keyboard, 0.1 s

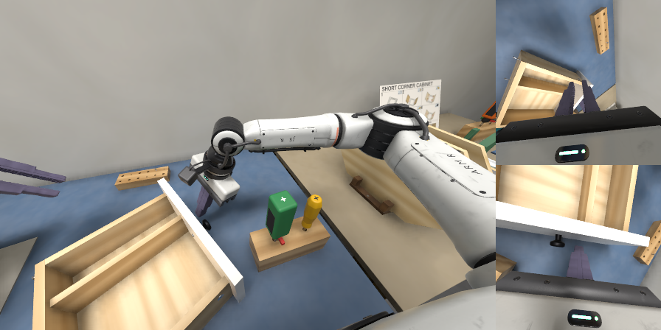R -134 402 280, -37 93 -1, -67 -26 70, 0. L -392 242 229, 45 80 39, -3 -43 90, 19. Base. Camera 469, 0 64 77, 100 0 0

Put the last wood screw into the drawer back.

L> d2 f1 w16 i2 e3 j3
